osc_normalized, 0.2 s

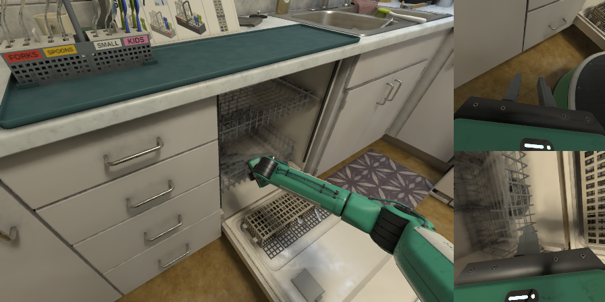R 752 -161 425, 62 3 -78, -71 -41 -58, 0. L 129 432 410, 72 -20 -66, -26 -97 1, 31. Base. Head -3 41. Camera 137 -4 1109, 75 -4 -66, -6 -100 0

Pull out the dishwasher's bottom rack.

[0.254, 0.153, -0.005, 0.018, 0.006, 0.010, 0.99, 0.000, 0.000, 0.000, 0.000, 0.000, 0.000, 0.43, 0.000, 0.000, 0.000, 0.000, 0.000]
